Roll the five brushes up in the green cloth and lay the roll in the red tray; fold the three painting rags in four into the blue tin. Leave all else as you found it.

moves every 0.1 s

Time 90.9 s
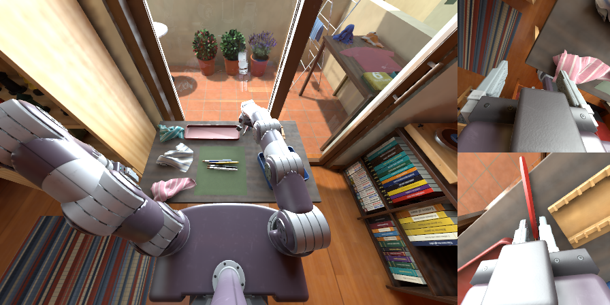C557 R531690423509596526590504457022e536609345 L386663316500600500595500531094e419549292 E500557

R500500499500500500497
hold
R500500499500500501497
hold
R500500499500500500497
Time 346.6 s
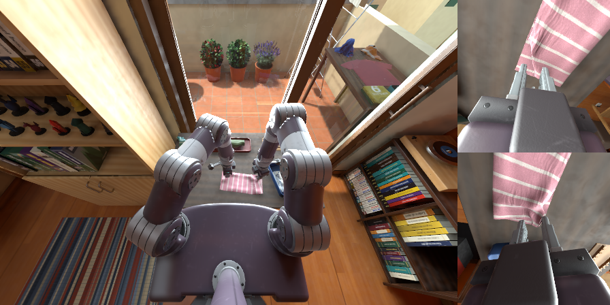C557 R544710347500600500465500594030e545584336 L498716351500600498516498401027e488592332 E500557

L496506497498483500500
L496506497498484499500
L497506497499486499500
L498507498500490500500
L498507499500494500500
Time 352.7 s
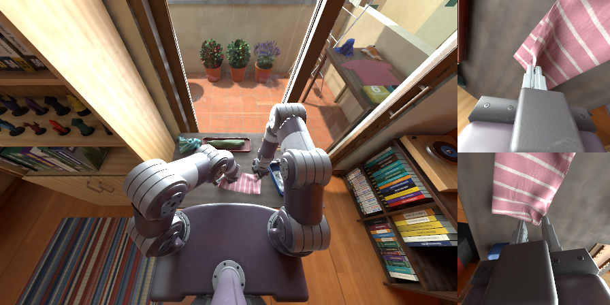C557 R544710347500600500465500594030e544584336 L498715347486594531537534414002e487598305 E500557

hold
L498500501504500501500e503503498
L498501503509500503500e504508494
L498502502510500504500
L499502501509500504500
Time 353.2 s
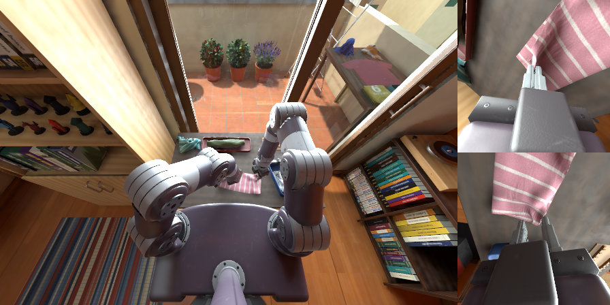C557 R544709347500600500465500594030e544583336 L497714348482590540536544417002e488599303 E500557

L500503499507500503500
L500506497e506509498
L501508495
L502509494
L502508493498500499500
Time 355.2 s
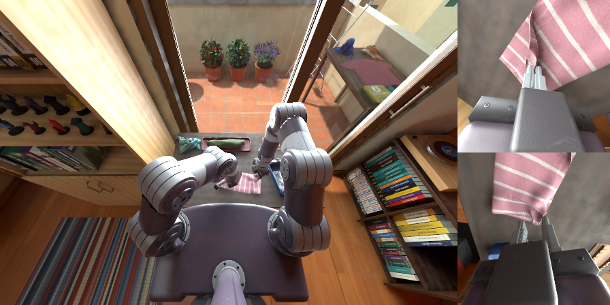C557 R544709347500600500465499594030e544583336 L499722345487595528538531413002e491602309 E500557

L498501503489500495500e494495521
L499500503489500495500
L498501503489500495500
L498501504490500496500
L500500505491501496500
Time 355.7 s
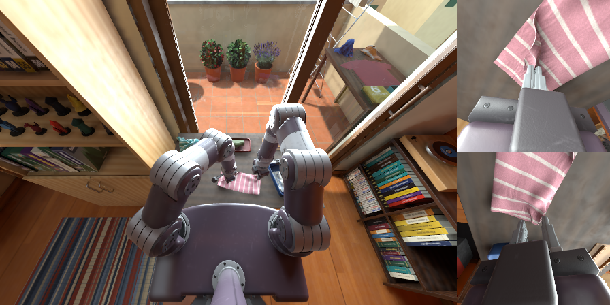C557 R544710347500600500465499594030e544584336 L498724347495600509540510409002e491600325 E500557

L499500503492501496500
L498501502494500497500
L499502501496500498500
L500501500498500498500
hold
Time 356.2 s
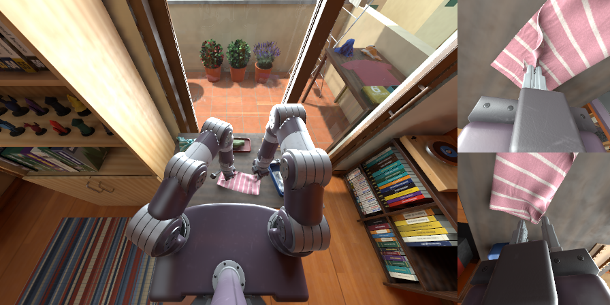C557 R544710347500600501465499594030e544584336 L498725348500600499540499408002e491599335 E500557

hold
hold
L499500504500500500515
L497500506
L498500505
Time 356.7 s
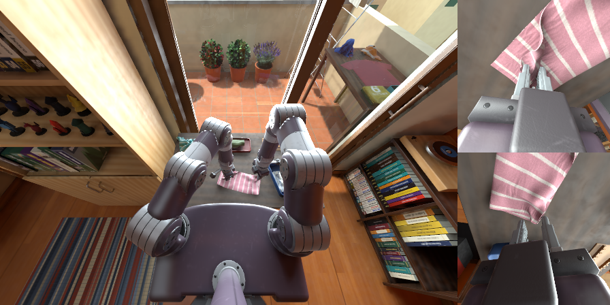C557 R544710347500600500465499594030e544584336 L497725349500600498540498408017e490599335 E500557

L499499502
hold
hold
hold
hold
L498500503500500500515
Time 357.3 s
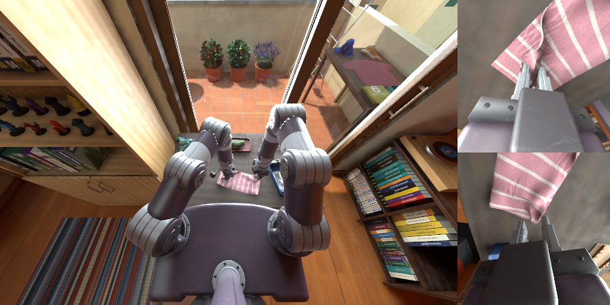C557 R544710347500600500465500594030e544584336 L497725350500600498540498408019e490600335 E500557

L497500505
L498499504
hold
hold
hold
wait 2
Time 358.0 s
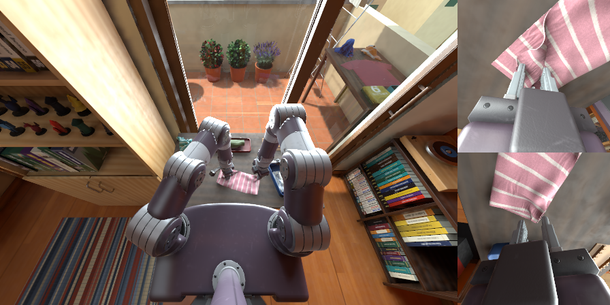C557 R544710347500600500465500594030e544584336 L497725351500600498540498408032e489600336 E500557

L499493499501501500500
L500486499501502500500
L501483500501505500500
L501484501501507501500
L502485503501509501500
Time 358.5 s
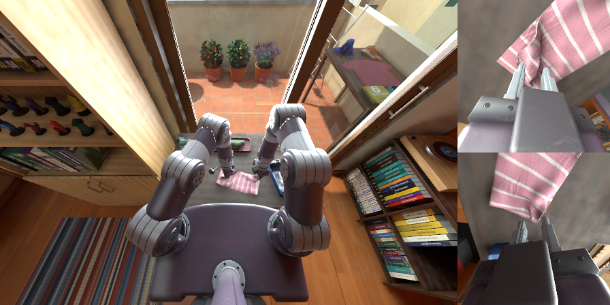C557 R544710347500600500465500594030e544584336 L497719352500600500534500406032e489594335 E500557

L502486504500510500500
L502487504500510500500
L502488503500508500500
L502491502500506500500
hold
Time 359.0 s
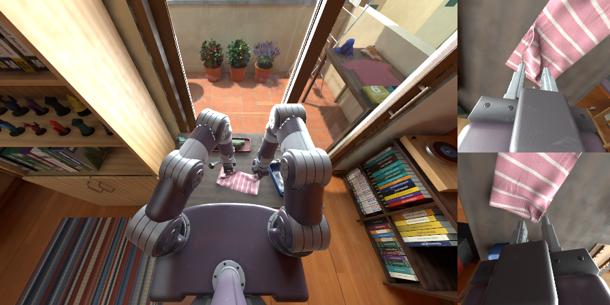C557 R544710347500600500465500594030e544584336 L498713354500600500519500402032e489589333 E500557

L499498499500501500500
hold
hold
hold
R499499498500508500514 L494494504500501500507
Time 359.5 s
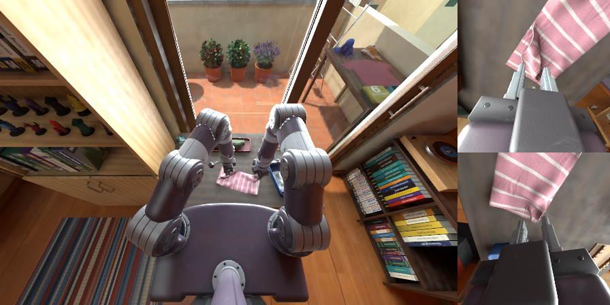C557 R544710347500600500466500594031e544584336 L498712354500600500518500402034e489589333 E500557

R499498497500515500500 L488488509500502500500
R499497496500518500500e500499498 L485486511500503500500
R499497496500518500500e499499497 L484486511500503500500
R499498496500518499500e499499497 L484486511500503500500
R499498496500518499500e499500499 L484485511500503500500
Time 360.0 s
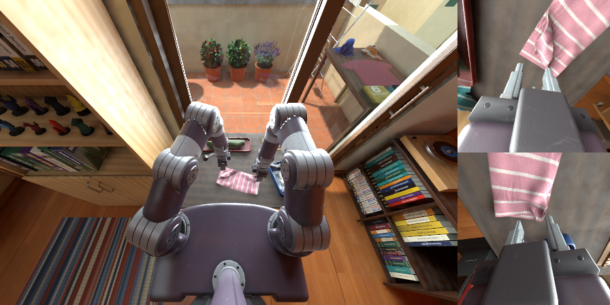C557 R543709346500600500498500600044e544583335 L490705360500600500513500401039e482583335 E500557

R499498496500518500500e499499499 L484487511500503500500
R499498496500517500500e499499498 L484488511501503500500
R499498496500517500500e499500499 L481490512501502501500
R499497496500518500500e500499501 L479492512501502501500
R499498496500518500500 L478495512501502500500
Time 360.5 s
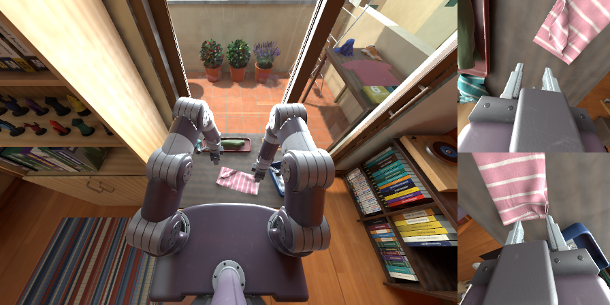C557 R543709344500600500530500595044e544583334 L481701366500600501508501400039e474580336 E500557

R500498496500518500500 L478496512502502500500
R500498496500517500500 L477496512
R499497496500517500500 L477495512502501501500
R499498495500518499500 L478495512502501501500
R499499495500518499500 L478495513502501500500
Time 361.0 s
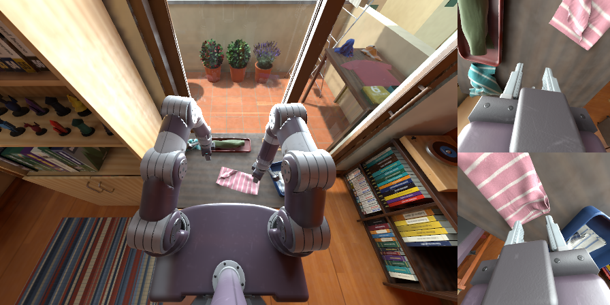C557 R543708342500600500559499581044e544582333 L469699373500600504506504400039e466580338 E500557

R500500496500518500500 L477496513502501500500
R500500496500519500500 L477496513502502500500
R499501495500520500500 L478495512502502501500
R499502496500519500500 L478495512
R499502496500519500500 L478495512502501501500
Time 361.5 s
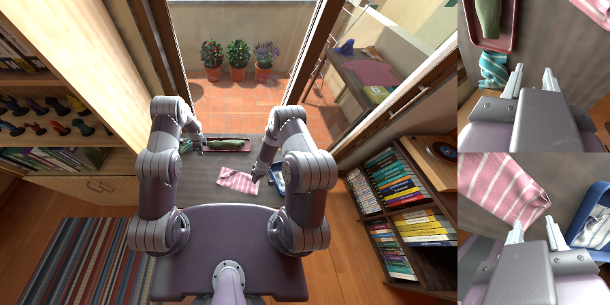C557 R543709341500600500583500555044e543583332 L458697380500600506503506400039e458580339 E500557

R499501496500519500500 L478495512502502500500
R499501495500519500500 L479496511
R500502495500520500500 L482496510501501500500
R500502496500520500500 L488497507
R500502496500519500500 L493498503
